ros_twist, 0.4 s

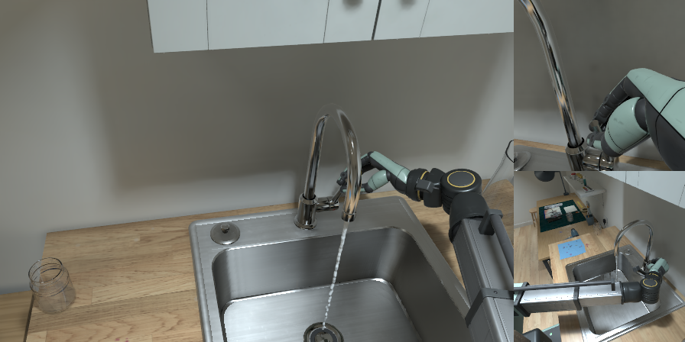R -15 -812 135, 77 -21 -60, 1 -94 34, 3, tips 16 35 124, 20 52 124, 4 55 125, -12 50 122. Camera 340 -130 772, -18 -75 -63, -98 21 3

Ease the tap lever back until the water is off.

twist: {linear: {x: 0.000, y: -0.042, z: 0.005}, angular: {x: 0.35, y: 0.00, z: 0.02}}
gripper: {position: 0.000}
thumb: {thumb_x: -0.003, thumb_y: -0.002, thumb_z: 0.001}
index: {index_x: 0.000, index_y: 0.000, index_z: 0.000}
middle: {middle_x: 0.000, middle_y: 0.000, middle_z: 0.000}
ring: {ring_x: 0.000, ring_y: 0.000, ring_z: 0.000}
